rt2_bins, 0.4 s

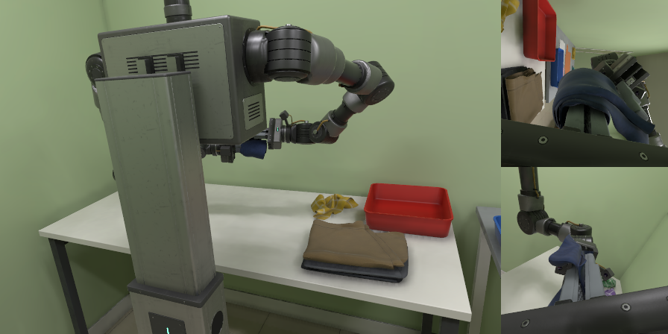R 443 15 370, -22 97 5, 76 14 64, 4. L 457 16 311, 22 -97 -5, -15 -9 99, 4. Base. Camera -715 -499 636, 87 39 -30, 39 -92 -8

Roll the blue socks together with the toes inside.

0 121 126 122 131 116 127 255 128 128 128 131 111 127 255 128 128 128
